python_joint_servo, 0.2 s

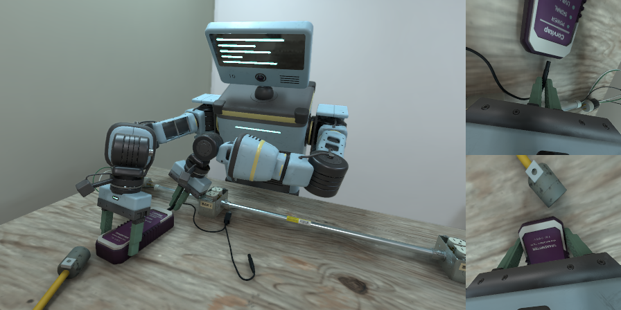R joints 107 20 -71 64 -115 92 47, 674 -164 24, 20 -3 -98, -11 -99 0, 78. L joints 107 3 -81 89 -104 72 79, 472 -148 29, 9 -43 -90, -11 -90 42, 8. Torso joints 401. Base. Camera 1044 216 379, -91 -31 -27, -34 94 7
right.servo_j([1.865, 0.342, -1.234, 1.112, -2.000, 1.602, 0.815])
right.gripper.move(0.078)
left.servo_j([1.860, 0.058, -1.408, 1.558, -1.807, 1.263, 1.386])
left.gripper.move(0.008)
torso.move(0.401)
base.move(0.000, 0.000, 0.000)

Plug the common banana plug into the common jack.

right.servo_j([1.866, 0.339, -1.234, 1.104, -1.998, 1.603, 0.811])
right.gripper.move(0.068)
left.servo_j([1.857, 0.044, -1.391, 1.491, -1.746, 1.279, 1.312])
left.gripper.move(0.000)
